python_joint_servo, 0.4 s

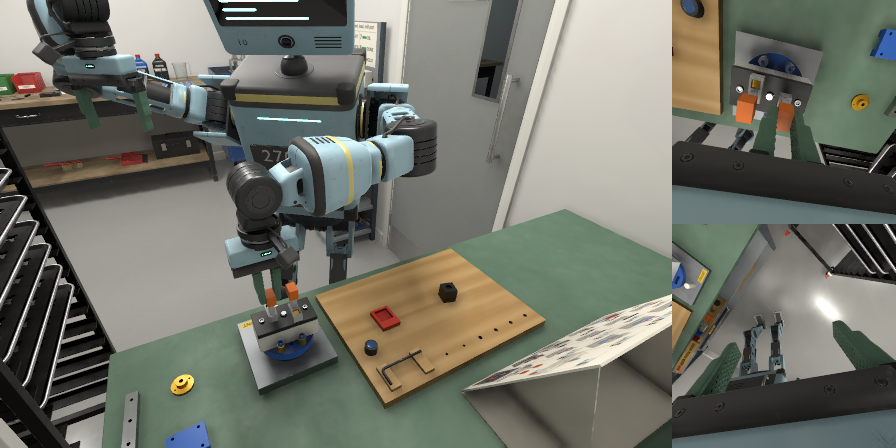R joints 137 47 -83 98 117 -116 59, 410 -257 409, 0 0 -100, 0 -100 0, 110. L joints 114 15 -97 68 -82 88 -91, 572 86 163, 0 1 -100, 59 -81 0, 16. Torso joints 479. Base. Camera 1008 296 603, -83 -17 -53, -19 98 0
right.servo_j([2.396, 0.820, -1.440, 1.706, 2.046, -2.016, 1.022])
right.gripper.move(0.110)
left.servo_j([1.983, 0.267, -1.693, 1.195, -1.427, 1.538, -1.589])
left.gripper.move(0.016)
torso.move(0.479)
base.move(0.000, 0.000, 0.000)

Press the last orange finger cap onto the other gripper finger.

left.servo_j([1.985, 0.267, -1.691, 1.193, -1.426, 1.541, -1.591])
left.gripper.move(0.000)
